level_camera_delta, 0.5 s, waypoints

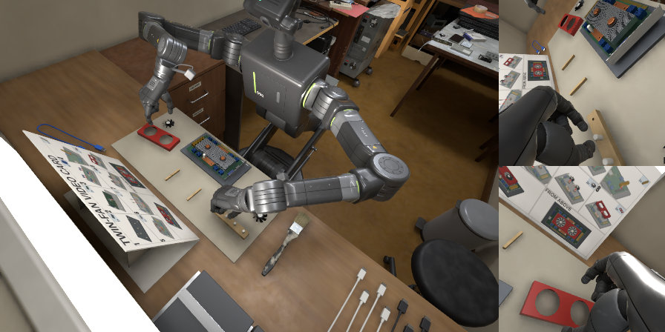R -257 610 634, 0 100 -1, -66 0 -75, 44, tips 15 6 124, 15 87 125, 6 44 74, -10 40 66, -21 39 60. L -10 669 311, -14 98 -16, 75 0 -66, 5, tips 15 -32 124, 16 -61 125, 6 -43 74, -10 -40 66, -21 -39 59. Base. Camera 1531, 7 81 58, 100 -9 0

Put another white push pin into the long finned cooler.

R500500500500500500499t500500500i500500500m500500500r500500500l500500500 L500524500500500500495t500496500i500505500m500500500r500500500l500500500 B500500500
